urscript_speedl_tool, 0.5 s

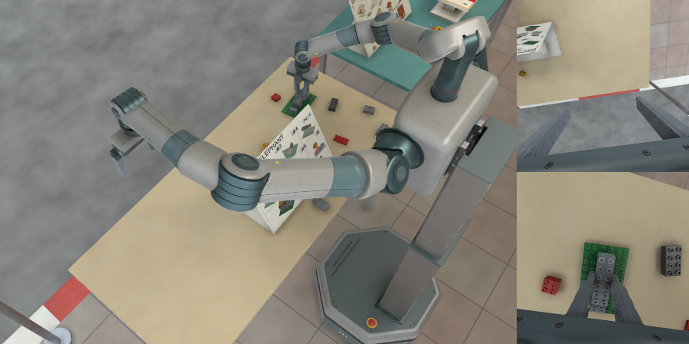R 124 1610 1447, 0 100 -1, 85 0 -53, 31. L -376 1083 761, -16 98 13, -63 0 -78, 128. Base. Camera 1658, -4 84 54, 100 4 0

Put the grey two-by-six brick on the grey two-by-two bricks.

speedl(in_tool([0.000, 0.002, 0.008, 0.00, 0.00, 0.00]), a=5) # right
rq_move(255) # right
speedl(in_tool([0.000, 0.000, 0.000, 0.00, 0.00, 0.00]), a=5) # left
rq_move(0) # left
set_base([0.000, 0.000, 0.000])
